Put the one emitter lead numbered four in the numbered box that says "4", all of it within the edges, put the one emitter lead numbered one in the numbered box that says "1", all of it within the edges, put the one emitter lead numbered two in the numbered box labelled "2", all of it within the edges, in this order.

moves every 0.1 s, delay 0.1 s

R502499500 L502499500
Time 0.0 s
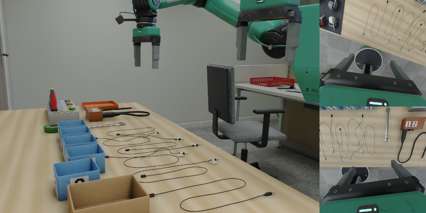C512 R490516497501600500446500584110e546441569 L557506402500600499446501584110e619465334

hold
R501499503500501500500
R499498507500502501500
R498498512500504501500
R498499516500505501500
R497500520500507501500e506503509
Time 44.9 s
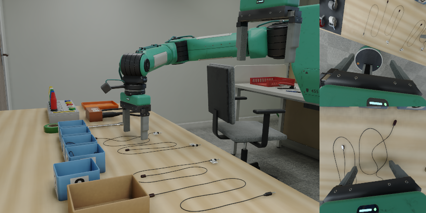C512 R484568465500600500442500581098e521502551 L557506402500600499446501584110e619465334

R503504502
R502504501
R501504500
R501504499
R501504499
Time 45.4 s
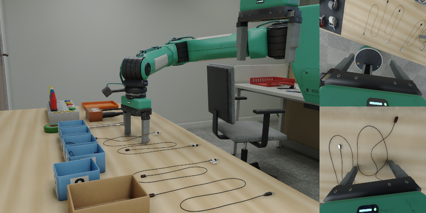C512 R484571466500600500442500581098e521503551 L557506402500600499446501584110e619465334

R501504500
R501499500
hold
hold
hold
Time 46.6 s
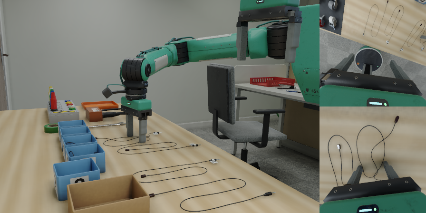C512 R484571466500600501441499581054e521503551 L557506402500600499446501584110e619465334

R501499500500500500490
R501499500500500500490
R501499500499500500490
R501499500500500500490
R501499499500500500490
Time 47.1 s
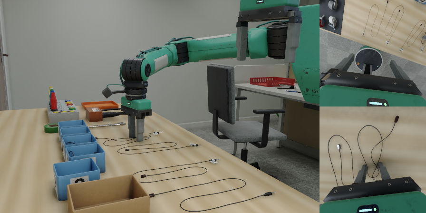C512 R484571466500600500441500581028e521503551 L557506402500600499446501584110e619465334

R501499499500500500490
R501499499500500500490
R501499500500500500491
R501499500500500500491
R501499500500500500496
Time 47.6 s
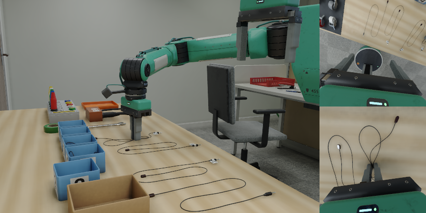C512 R484571466500600500441500581008e521503551 L557506402500600499446501584110e619465334

hold
R502499499500500500504
hold
hold
R501499500
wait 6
R501500501
hold
hold
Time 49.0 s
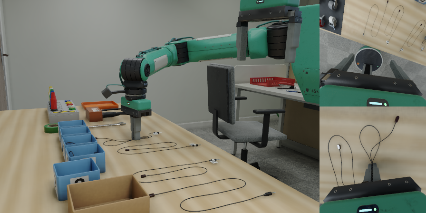C512 R484571466500600500441500581003e521503551 L557506402500600499446501584110e619465334

R501500500500500500495
hold
hold
hold
R501496500
R501489501
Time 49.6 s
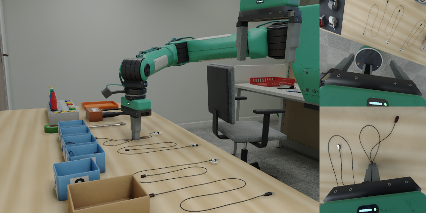C512 R484571466501600500441500581000e521503551 L557506402500600499446501584110e619465334

R501476501
R501461501
R501451501
R501446502e499481501
R501447503e499481500
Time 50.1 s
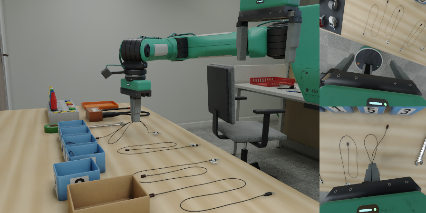C512 R484551467500600500441500581000e521496553 L557506402500600499446501584110e619465334

R501446502e498481498
R501447500500501500500
R500447497500502500500
R498449488499502501500
R495453477498503503500
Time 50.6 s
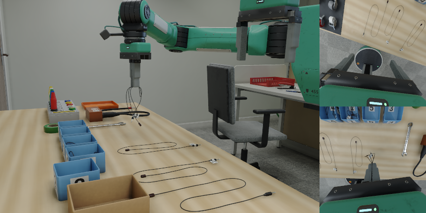C512 R483524466500600499443501582000e520487550 L557506402500600499446501584110e619466334

R492464466497503505500
R490477457496503505500e490489466
R488488451495503506500e490492462
R488496449495503506500e491496460
R488500448495503506500e492498457
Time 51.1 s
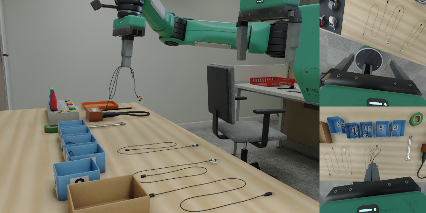C512 R477513443491599492448502585000e515482532 L557506402500600499446501584110e619465334

R488501448495503505500
R488501449496503504500
R488502449497503502500
R488502448499503501500
R488502448499503501500
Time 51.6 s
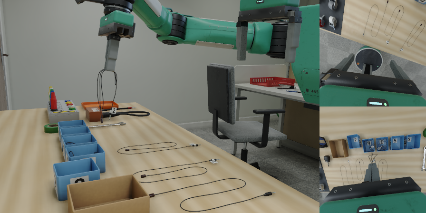C512 R471514416486598488452504588000e513481508 L557506402500600499446501584110e619465334

R488501449499503501500
R489501452
R490501458499502501500
R492501464499502501500
R493501470499502501500
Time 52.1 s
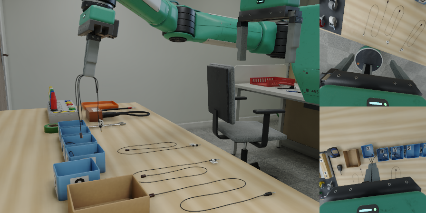C512 R465515392486598487456505590000e520479479 L557506402500600499446501584110e619465334

R494500476
R496500484500501501500
R498499490
R499500496
R501499499
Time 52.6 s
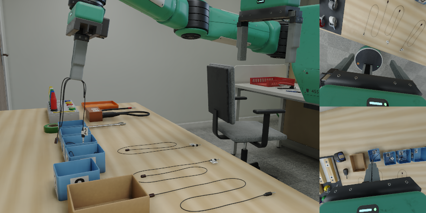C512 R463515384485598487457505590000e526478465 L557506402500600499446501584110e619465334

hold
hold
hold
hold
hold
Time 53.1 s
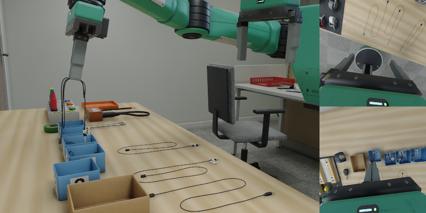C512 R463515384485598487457505590000e526478465 L557506402500600499446501584110e619465334

R502500503
hold
hold
hold
hold
